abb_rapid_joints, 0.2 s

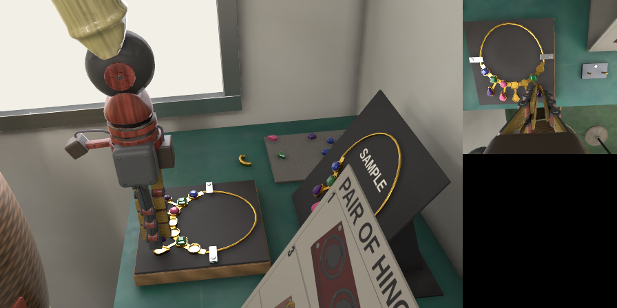R joints -26 6 41 118 -1 15 6, 364 160 69, 0 0 -100, 36 -93 0, 12. Torso joints 258. Camera 660 -314 567, -27 79 -55, 96 29 -6
MoveAbsJ [-25.7,5.8,40.8,117.7,-0.9,15.5,5.6], vmax, fine, tool0;
g_MoveTo 12.4;
Set_torso [257.6];

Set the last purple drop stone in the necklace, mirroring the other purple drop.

MoveAbsJ [-25.6,7.0,41.4,117.0,-1.1,14.4,5.7], vmax, fine, tool0;
g_MoveTo 10.0;
